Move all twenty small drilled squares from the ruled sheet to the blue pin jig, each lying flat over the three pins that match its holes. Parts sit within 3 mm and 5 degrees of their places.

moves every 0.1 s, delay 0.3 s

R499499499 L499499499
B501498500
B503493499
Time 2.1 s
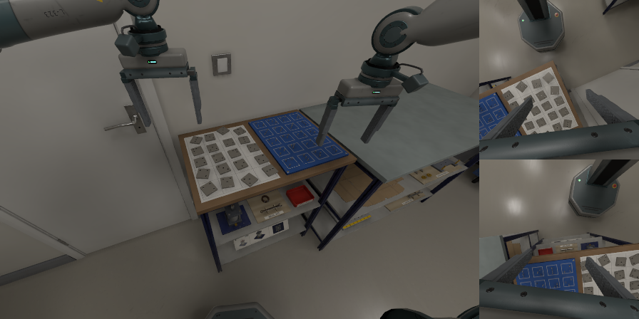C545 R577584351500600500400500490128e629489289 L456570354500600500400500490128e386515308 E495545

B507486497
B511479496
B514472495
B517465494
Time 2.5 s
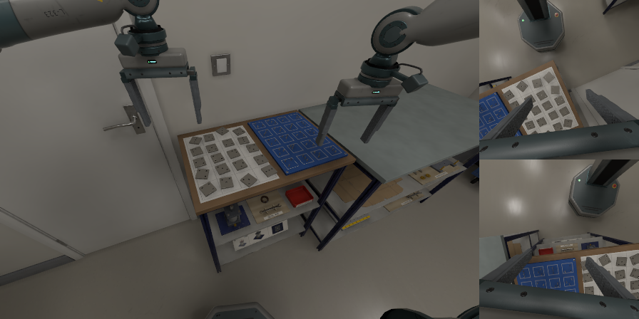C545 R577584351500600500400500490128e630489290 L457570355500600500400500490128e387515309 E495545

B520459493
R502499498 L502499498 B522454492
B524450491
B526446490
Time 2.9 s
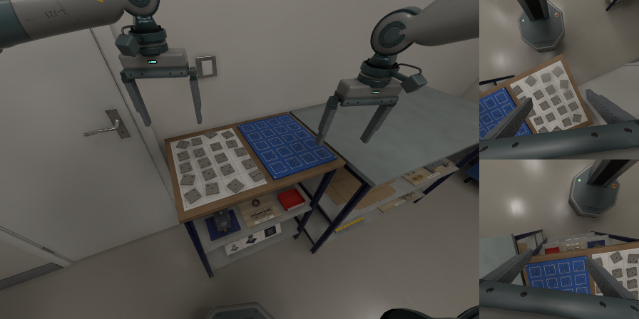C545 R577584351500600500400500490128e629489290 L457570354500600500400500490128e386515309 E495545

B528442490
B529439489
B530438489
B530437489
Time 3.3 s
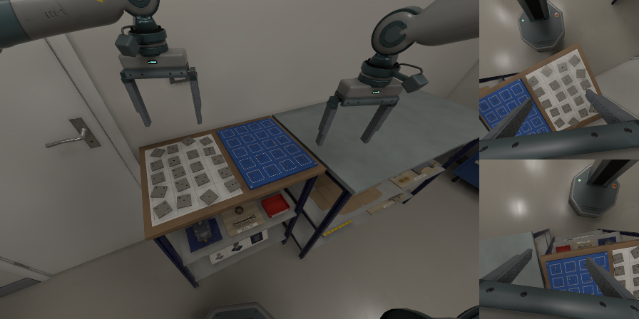C545 R577584351500600500400500490128e629489289 L457570354500600500400500490128e386515309 E495545

B530436489
B530437489
B530438489
B529440489
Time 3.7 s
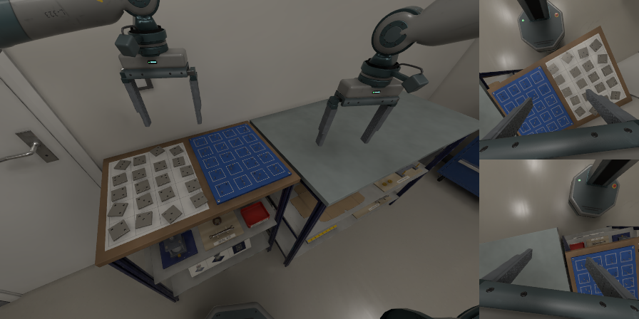C545 R577584351500600500400500490128e629489289 L457570354500600500400500490128e386515308 E495545

B527444490
B525448490
B524452491
B521456492
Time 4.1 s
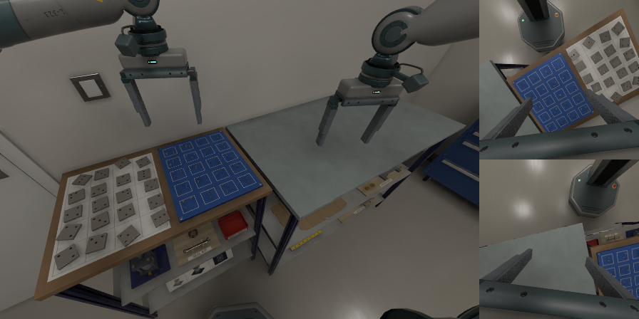C545 R577585350500600500400500490128e625489287 L456570354500600500400500490128e382515306 E495545

B518462493
B515468495
B513475496
B509482497
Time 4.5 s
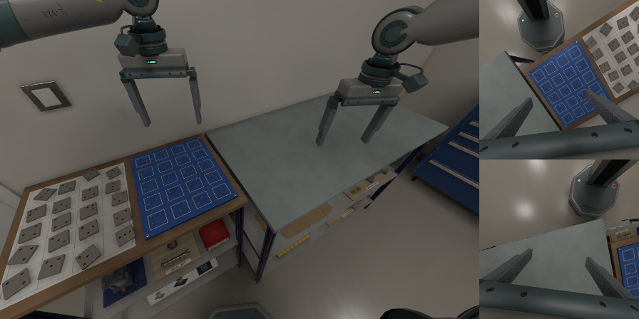C545 R576585350500600500400500490128e628488288 L456570354500600500400500490128e385515308 E495545

B506489498
hold
hold
hold
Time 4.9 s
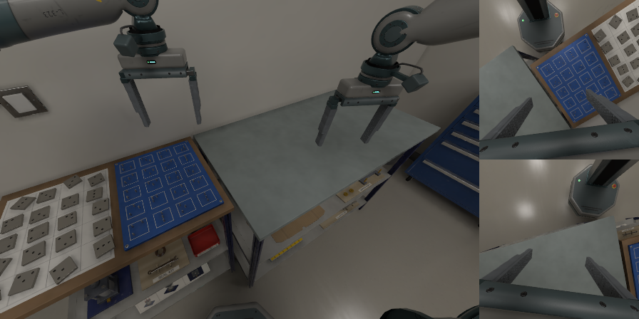C545 R576584350500600500400500490128e628488289 L456570354500600500400500490128e385515307 E495545

hold
hold
hold
hold
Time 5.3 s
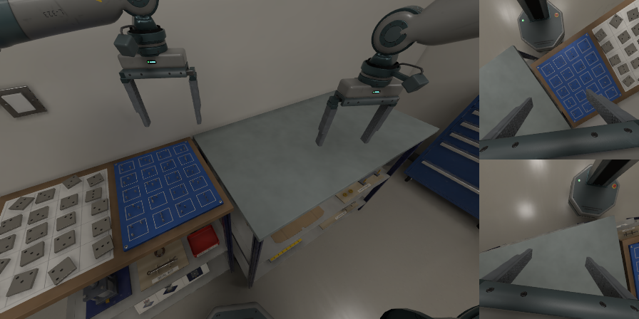C545 R577584351500600500400500490128e630489289 L457570354500600500400500490128e386515308 E495545

hold
hold
E508500
E531500
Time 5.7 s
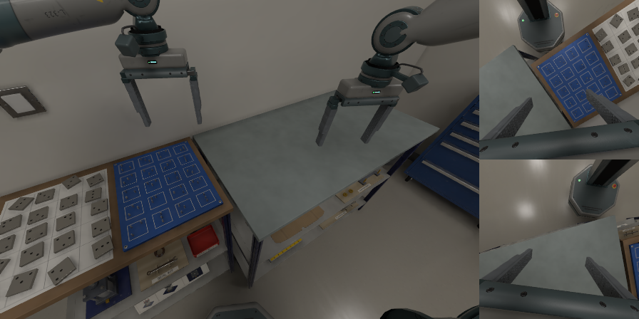C545 R577584351500600500400500490128e629489289 L457570354500600500400500490128e386515308 E495545

E563500
E596499
E619499
E628499
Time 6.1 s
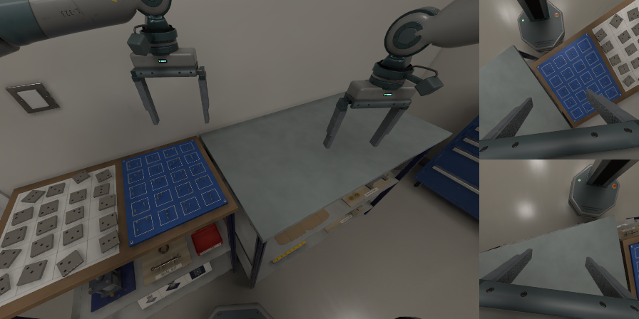C545 R590584342500600500400500501128e635489275 L471570358500600500400500501128e395515321 E501545

R499499499 E621499
E598499
E563500
hold
